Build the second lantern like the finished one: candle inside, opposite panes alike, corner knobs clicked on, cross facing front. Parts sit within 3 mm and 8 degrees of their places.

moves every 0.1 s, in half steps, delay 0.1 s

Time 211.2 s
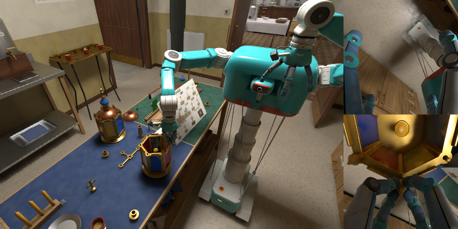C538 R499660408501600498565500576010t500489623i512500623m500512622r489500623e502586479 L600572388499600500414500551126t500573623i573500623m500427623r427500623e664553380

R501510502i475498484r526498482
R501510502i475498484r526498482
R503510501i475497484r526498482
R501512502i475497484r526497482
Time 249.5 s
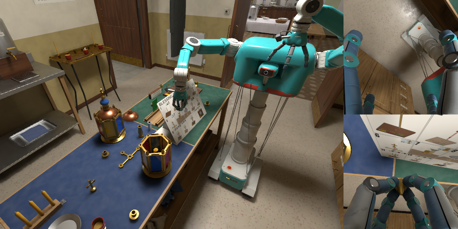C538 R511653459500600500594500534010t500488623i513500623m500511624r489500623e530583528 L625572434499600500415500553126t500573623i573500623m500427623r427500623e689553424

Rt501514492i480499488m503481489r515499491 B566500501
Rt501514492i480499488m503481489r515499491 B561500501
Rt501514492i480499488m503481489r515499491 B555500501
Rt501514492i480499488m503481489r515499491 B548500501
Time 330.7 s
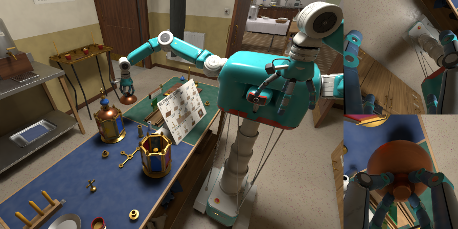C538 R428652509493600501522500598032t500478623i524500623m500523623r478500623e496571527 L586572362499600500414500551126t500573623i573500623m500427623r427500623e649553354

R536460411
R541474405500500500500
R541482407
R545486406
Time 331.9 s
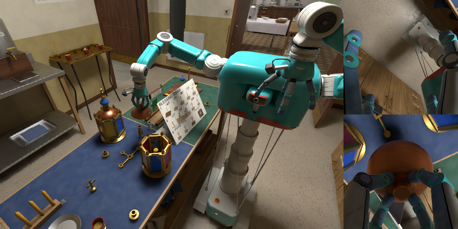C538 R462642452494600502522500598032t500478623i524500623m500523623r478500623e490573518 L586572362499600500414500551126t500573623i573500623m500427623r427500623e649553354

R581488432
R586486439
R589488447
R585488452
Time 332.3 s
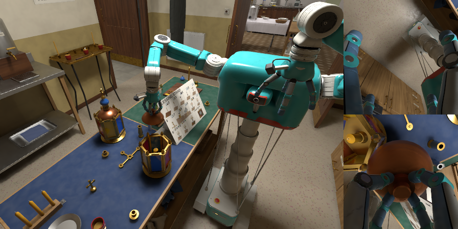C538 R481640438494600502521500598032t500478623i524500623m500523623r478500623e487574509 L586572362499600500414500551126t500573623i573500623m500427623r427500623e649553354

R579488461
R563490474
R543492483
R523496493
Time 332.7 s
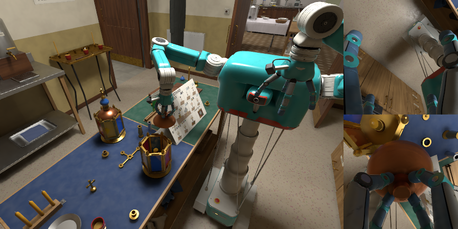C538 R495638432494600502521500598032t500478623i524500623m500523623r478500623e485576502 L586572362499600500414500551126t500573623i573500623m500427623r427500623e649553354

Rr522500489
R501496502
hold
B501500500
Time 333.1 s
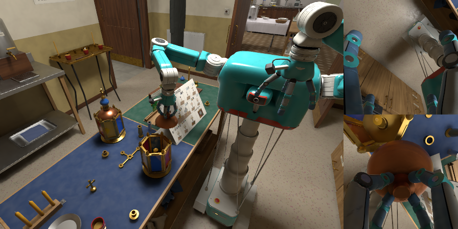C538 R496638432494600502521500598032t500478623i524500623m500523623r478500623e484576502 L586572362499600500414500551126t500573623i573500623m500427623r427500623e649553354

B509500500
B524500500
B538500499
B547500499
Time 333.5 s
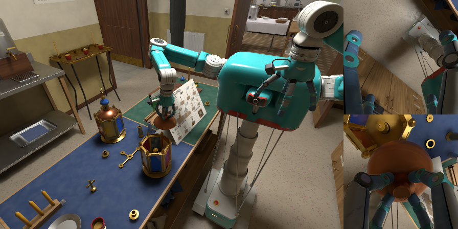C538 R491638424494600501521500598032t500478623i524500623m500523623r478500623e479576493 L581572355499600499414500551126t500573623i573500623m500427623r427500623e644553346

B549500498
B544500498
B534500499
B519500500
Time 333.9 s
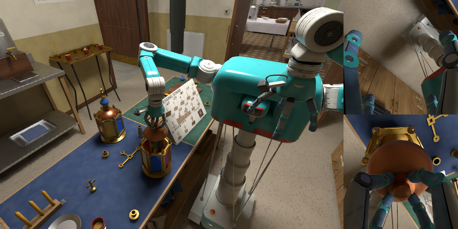C538 R481639408494600502522499598032t500478623i524500623m500523623r478500623e470576478 L571572338499600500414500551126t500573623i573500623m500427623r427500623e635553330

hold
hold
hold
hold
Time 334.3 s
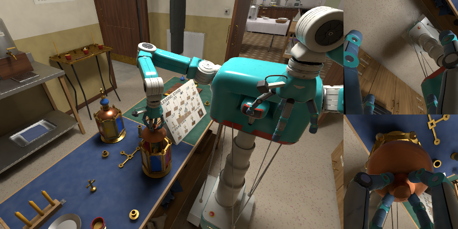C538 R481638407494600502522500598032t500478623i524500623m500523623r478500623e470576477 L570572338499600499414500551126t500573623i573500623m500427623r427500623e634553328

hold
hold
hold
hold
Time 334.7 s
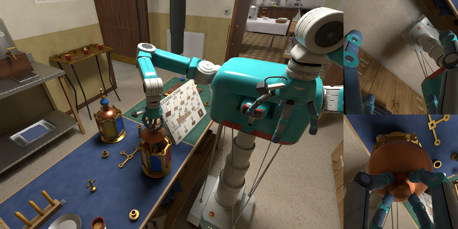C538 R480638407494600502522500598032t500478623i524500623m500523623r478500623e470576477 L570572337499600500414500551126t500573623i573500623m500427623r427500623e634553328

Rt500519490i475501488m499475487r521501490
hold
R503506501
R503518501497500499500
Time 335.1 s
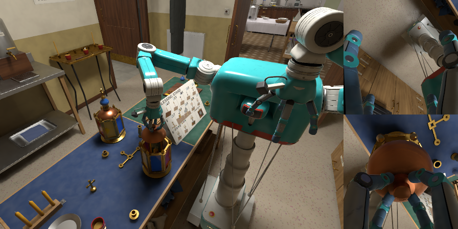C538 R480639407494600502522500598032t500478623i524500623m500523623r478500623e469576477 L570572337499600500414500551126t500573623i573500623m500427623r427500623e634553329

R503524501
R501524502
R503516501
hold
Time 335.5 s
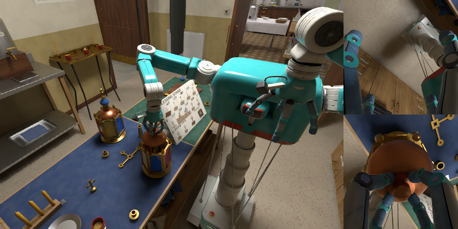C538 R480644407495600501522500598032t500478623i524500623m500523623r478500623e469577477 L570572337499600500414500551126t500573623i573500623m500427623r427500623e634553329

hold
R503512501i476501488m499475486r521501490
R503528501i476501488m499475486r521501490
R503534501i476501488m499475486r521501490
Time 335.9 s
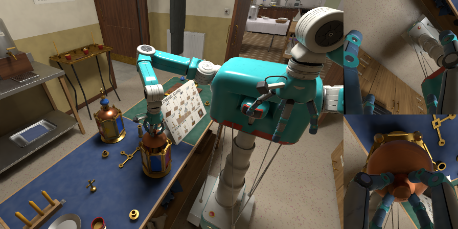C538 R481648407495600501522500598032t500478623i524500623m500523622r478500623e469579476 L570572337499600500414500551126t500573623i573500623m500427623r427500623e634553329

R503528501i476501488m499475487r521501490
R503516501i476501488m499475487r521501490
Ri476501488m499475487r521501490
Ri476501488m499475486r521501490
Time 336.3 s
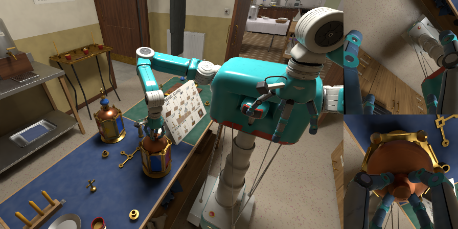C538 R481653407495600501522500598032t500478623i524500623m500523622r478500623e468581475 L570572337499600500414500551126t500573623i573500623m500427623r427500623e634553329

Ri476501488m499475486r521501490
R501496502i476501488m499475486r521501490
R501498502i476501488m499475487r521501491
R501500502i476501488m498475487r521501491
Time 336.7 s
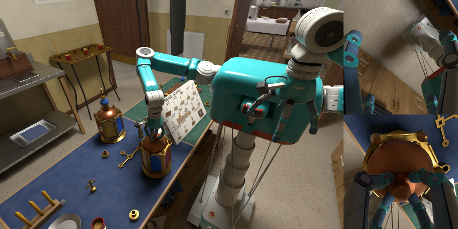C538 R481653407495600501522500598032t500478623i524500623m500523622r478500623e468581475 L570572337499600500414500551126t500573623i573500623m500427623r427500623e634553329

R501502502i476501488m498475486r521501490
R503502501i476501488m498475487r521501490
R503504501i476501488m498475487r521501490
R501506502i476501488m498475487r521501490
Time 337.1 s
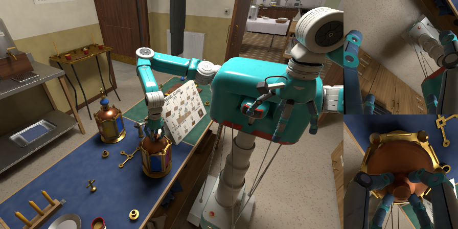C538 R481654407495600501522500598032t500478623i524500623m500523622r478500623e468581475 L570572337499600500414500551126t500573623i573500623m500427623r427500623e634553329

R501506502i476501488m498475487r521501490
R501504502i476501488m498475487r521501490
Ri476501488m498475486r521501490
R503498501i476501488m498475487r521501490
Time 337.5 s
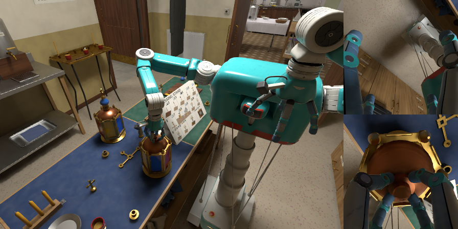C538 R481656407495600501522500598032t500478623i524500623m500523622r478500623e468582474 L570572337499600500414500551126t500573623i573500623m500427623r427500623e634553329

Ri476501488m498475487r521501490
Ri476501488m498475487r521501490
R501498502t500515493i481501492m499480491r516501493
Rt500505498i493500498m499493498r506500498
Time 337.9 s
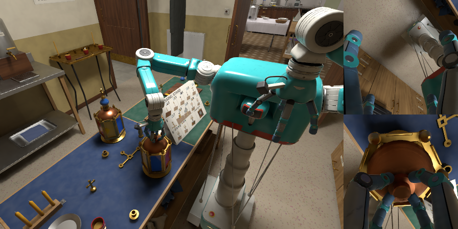C538 R481656407495600501522500598032t500478623i524500623m500523623r478500623e468582474 L570572337499600500414500551126t500573623i573500623m500427623r427500623e634553329

R501496502500500500500t500499500i501500500m500501500r499500500
Rt500498500i502500500m500502500r498500500
Rt500497500i503500500m500503500r497500500
Rt500496500i504500500m500504500r496500500
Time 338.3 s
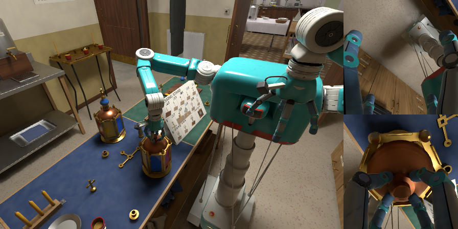C538 R481656407495600501522500598037t500475623i526500624m500526623r476500624e468582474 L570572337499600500414500551126t500573623i573500623m500427623r427500623e634553329

R501496502t500493500i506500500m500507500r492500500
R501484502i504500500m500505500
R501470504
R497456514499500498500
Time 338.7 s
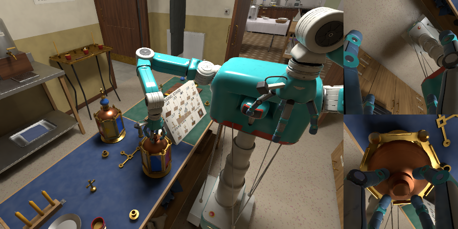C538 R481654407495600501522500598049t500469623i531500624m500531623r469500624e468581475 L570572337499600500414500551126t500573623i573500623m500427623r427500623e634553329

R493450531500500496500r500500499
R485466561503500492500
R477486590505500490500
R473500603506500487500
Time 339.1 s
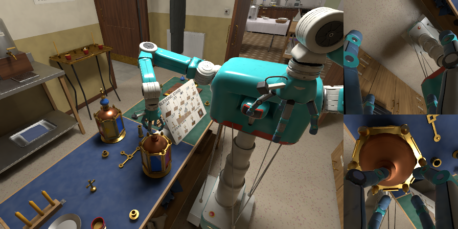C538 R477646419500600503522497598050t500468623i531500624m500532623r469500623e473575488 L570572337499600500414500551126t500573623i573500623m500427623r427500623e634553329

R474508604506500487500
R474520600506500489500
R474534594505500490500
R477554580505500490500
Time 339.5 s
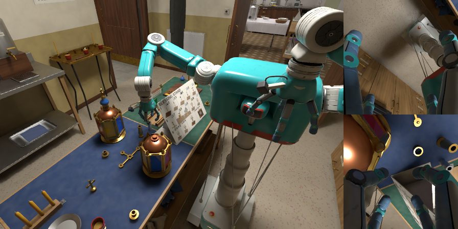C538 R472649438508599506521492597050t500468623i531500624m500532623r469500623e481570500 L570572337499600500414500551126t500573623i573500623m500427623r427500623e634553329

R481574567503500492500
R486588548502500495500
R491594533501500497500
R495600521501500497500
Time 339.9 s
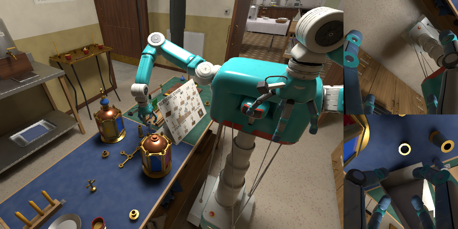C538 R468667451514599508521489597050t500468623i531500624m500532623r469500623e482570502 L570572337499600500414500551126t500573623i573500623m500427623r427500623e634553329

R498602511
R500596504
R501586502e470548462
R500564500
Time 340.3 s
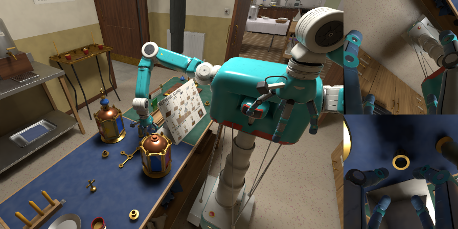C538 R468691453515598509521488597050t500468623i531500624m500532623r469500623e474582493 L570572337499600500414500551126t500573623i573500623m500427623r427500623e634553329

R499542498
R501520502
R501504502
hold
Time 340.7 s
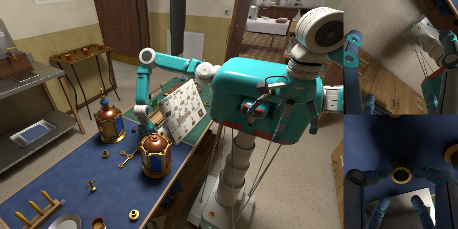C538 R468697453514599509521488597050t500468623i531500624m500532623r469500623e472586491 L570572337499600500414500551126t500573623i573500623m500427623r427500623e634553329

hold
R503514501
R502528499
R500532500
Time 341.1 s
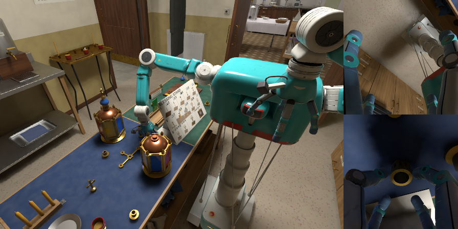C538 R468700453514599509521488597050t500468623i531500624m500532623r469500623e471587490 L570572337499600500414500551126t500573623i573500623m500427623r427500623e634553329

R500526500
R501522502
R501516502
R501508502
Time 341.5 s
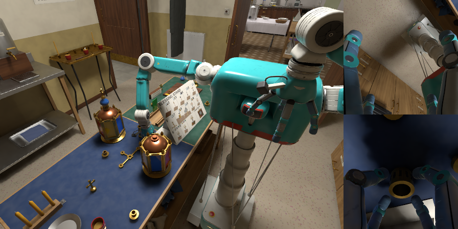C538 R468706453514599509521488597050t500468623i531500624m500532623r469500623e470592487 L570572337499600500414500551126t500573623i573500623m500427623r427500623e634553329

hold
hold
hold
Rt500505500i494500499m500495500r504500500
